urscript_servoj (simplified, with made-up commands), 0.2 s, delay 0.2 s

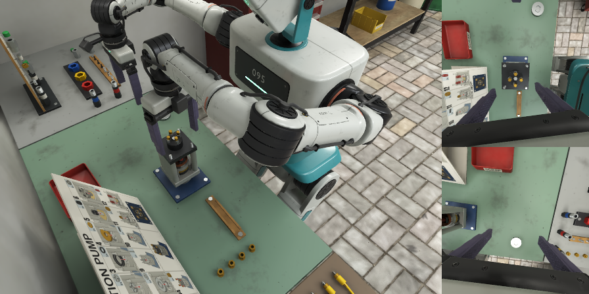R joints 118 75 -102 114 -77 101 -142, 378 -361 192, 0 0 -100, 4 -100 0, 128. L joints 115 3 -92 91 115 -89 9, 365 -59 220, 0 1 -100, -98 -20 0, 108. Torso joints 342. Base. Camera 574 458 815, -36 -54 -76, -82 57 -1
right: servoj([2.0587, 1.3062, -1.7772, 1.9943, -1.3430, 1.7589, -2.4808])
right: rq_move(0)
left: servoj([2.0007, 0.0557, -1.6086, 1.5867, 2.0039, -1.5602, 0.1514])
left: rq_move(40)
set_torso([0.342])
set_base([0.000, 0.000, 0.0000])

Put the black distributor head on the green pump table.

right: servoj([2.0598, 1.3082, -1.7761, 1.9936, -1.3412, 1.7598, -2.4828])
left: servoj([1.9558, -0.0264, -1.6232, 1.5306, 1.9555, -1.5293, 0.0104])
set_base([0.000, 0.000, 0.0001])
